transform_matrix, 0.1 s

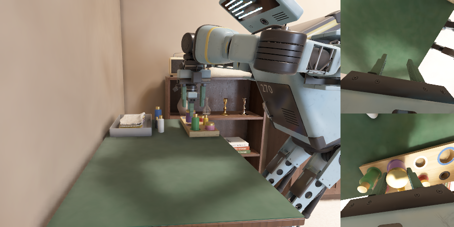R 439 -230 96, 0 0 -100, -1 -100 0, 51. L 498 153 213, 0 -1 -100, -99 -10 0, 55. Base. Camera 643 916 338, -8 -98 -21, -100 8 0
right matrix: 1.000 -0.011 0.000 0.439 -0.011 -1.000 -0.001 -0.230 0.000 0.001 -1.000 0.096; gripper: 0.051
left matrix: 0.101 -0.995 -0.002 0.498 -0.995 -0.101 -0.005 0.153 0.005 0.003 -1.000 0.213; gripper: 0.055
base: 0.000 0.000 0.000

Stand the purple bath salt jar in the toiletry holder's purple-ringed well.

right matrix: 1.000 -0.011 -0.003 0.431 -0.011 -1.000 0.001 -0.224 -0.003 -0.001 -1.000 0.090; gripper: 0.049
left matrix: 0.101 -0.995 -0.003 0.498 -0.995 -0.101 -0.005 0.153 0.005 0.003 -1.000 0.212
